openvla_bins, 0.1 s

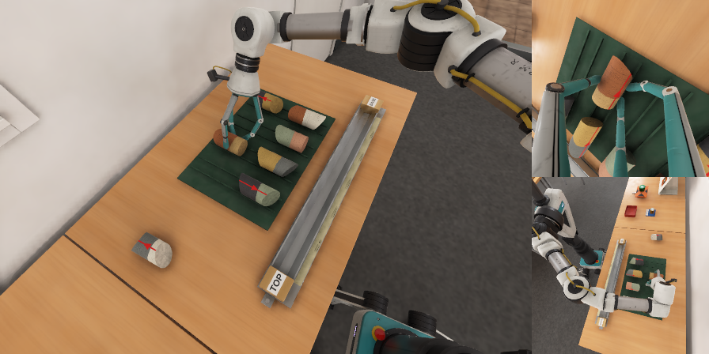R -90 -115 724, -20 76 62, 48 -47 74, 43, tips 0 -47 201, 15 10 197, -15 10 197. Base. Camera 584, -1 -51 -86

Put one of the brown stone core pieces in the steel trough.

128 127 126 143 136 123 40 128 128 128 128 128 128 128 128 128 128 128 128
